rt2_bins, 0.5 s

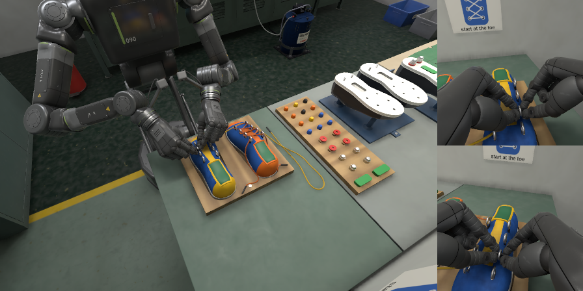R 548 -4 81, 22 57 -79, 97 -10 20, 0, tips 15 39 125, 16 54 126, 7 43 67, -9 40 60, -21 40 55. L 545 23 87, 33 -58 -74, -94 -14 -31, 0, tips 14 -39 125, 16 -54 126, 7 -44 66, -10 -42 58, -21 -41 52. Base. Camera 934 -85 604, -56 24 -80, 44 90 -4

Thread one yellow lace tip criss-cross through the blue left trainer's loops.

0 128 128 128 128 128 128 255 128 128 128 128 128 128 128 129 127 127 129 128 128 129 127 127 130 131 130 128 128 242 128 141 130 127 115 130 128 128 134 128 130 134 128 130 132 128 128 128
